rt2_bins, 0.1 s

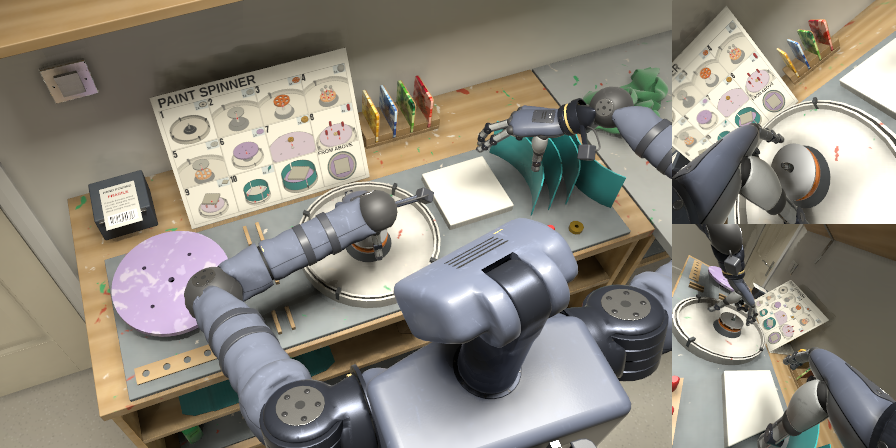R 541 -319 178, 14 20 -97, 57 78 25, 96, tips 15 -12 123, 24 105 124, 6 106 125, -10 40 66, -21 39 60. L 529 -14 74, -3 -3 -100, -100 -3 3, 96, tips 16 24 118, 21 -103 125, 4 -123 122, -11 -43 80, -20 -36 60. Base. Camera -208 246 1199, 56 -15 -82, -30 -95 -3

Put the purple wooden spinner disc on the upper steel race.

0 127 140 126 128 133 124 0 128 128 128 128 128 128 128 128 128 128 128 128 128 128 128 128 133 138 128 130 130 0 128 128 128 128 128 128 128 128 128 127 126 131 128 129 129 128 128 128
